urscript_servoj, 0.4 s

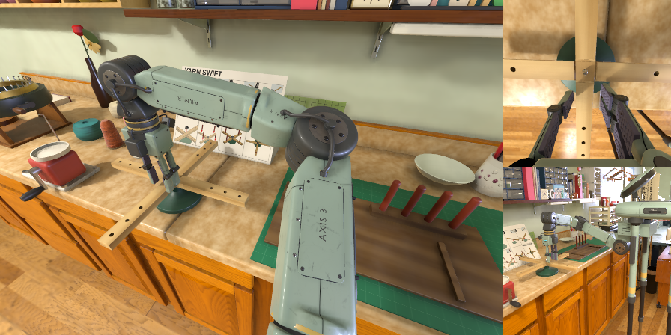R joints -2 113 -78 93 -66 100 97, 529 397 97, 0 0 -100, 4 -100 0, 46. Torso joints 618. Base. Camera 236 33 446, 74 30 -61, 38 -93 0
servoj([-0.0310, 1.9666, -1.3585, 1.6254, -1.1602, 1.7464, 1.6999])
rq_move(157)
set_torso([0.618])
set_base([0.000, 0.000, 0.0000])

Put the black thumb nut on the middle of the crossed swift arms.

servoj([0.1508, 1.9045, -1.2242, 1.6951, -1.1851, 1.8498, 1.1771])
set_base([0.000, 0.000, -0.0001])
